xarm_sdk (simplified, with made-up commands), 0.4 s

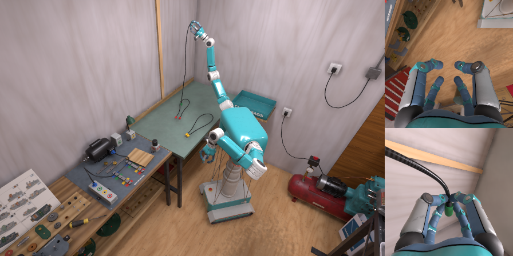R 274 -713 1691, 66 -48 58, -69 -7 72, 14, tips 0 -10 121, 10 0 122, 0 17 124, -18 0 123. L 403 292 1154, 24 1 -97, -68 -71 -18, 34, tips 0 23 123, 24 0 123, 0 -24 123, -24 0 123. Base. Camera 745 1172 2226, -20 -73 -65, -97 24 4
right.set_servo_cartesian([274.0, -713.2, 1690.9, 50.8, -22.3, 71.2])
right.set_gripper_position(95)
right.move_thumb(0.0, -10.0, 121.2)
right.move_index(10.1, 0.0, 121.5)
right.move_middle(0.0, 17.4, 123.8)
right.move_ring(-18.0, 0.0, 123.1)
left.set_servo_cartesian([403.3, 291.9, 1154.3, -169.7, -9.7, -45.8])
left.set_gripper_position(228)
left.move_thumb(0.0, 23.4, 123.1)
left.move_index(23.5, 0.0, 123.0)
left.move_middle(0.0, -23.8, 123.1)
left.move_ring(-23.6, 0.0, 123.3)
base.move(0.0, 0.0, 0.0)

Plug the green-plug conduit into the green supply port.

right.set_servo_cartesian([273.5, -712.4, 1721.7, 50.4, -22.4, 70.8])
right.set_gripper_position(1)
right.move_thumb(0.0, 10.2, 107.3)
right.move_index(-18.3, 0.0, 98.9)
right.move_middle(0.0, -20.2, 96.9)
right.move_ring(17.8, 0.0, 97.5)
left.set_servo_cartesian([403.2, 292.3, 1154.3, -169.7, -9.7, -45.8])
left.set_gripper_position(226)
left.move_thumb(0.0, 22.7, 123.1)
left.move_index(23.0, 0.0, 123.1)
left.move_middle(0.0, -23.2, 123.1)
left.move_ring(-23.2, 0.0, 123.5)
